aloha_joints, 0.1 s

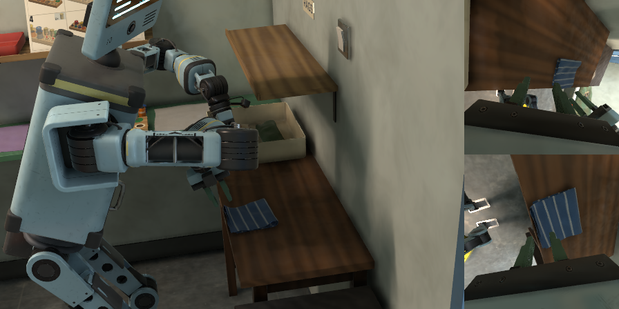R joints 113 18 -112 129 -123 81 28, 356 -45 79, 33 1 -94, 94 -1 33, 31. L joints 101 62 -93 127 -100 51 67, 424 167 123, 18 -49 -85, 0 -87 50, 46. Torso joints 433. Base. Camera 252 -1578 994, 8 89 -45, 99 -13 -8
[1.768, 1.086, -1.617, 2.209, -1.747, 0.889, 1.172, 0.42, 1.972, 0.307, -1.958, 2.260, -2.149, 1.419, 0.497, 0.28, 0.433, 0.000, 0.000, 0.000]

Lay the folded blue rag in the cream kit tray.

[1.767, 1.085, -1.618, 2.209, -1.747, 0.889, 1.173, 0.42, 2.029, 0.437, -1.940, 2.299, -2.089, 1.383, 0.393, 0.28, 0.433, 0.000, 0.000, 0.000]
